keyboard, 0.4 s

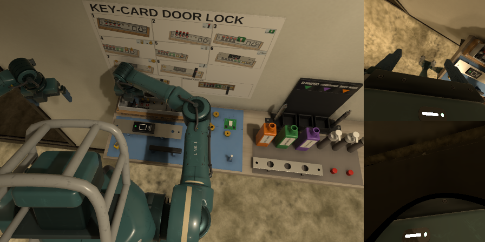R -196 970 574, 1 100 8, 99 0 -11, 13. L -480 874 515, -1 100 9, 99 0 14, 110. Base. Camera 1034, 0 90 44, 100 0 0

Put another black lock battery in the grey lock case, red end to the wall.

R> f18 x6
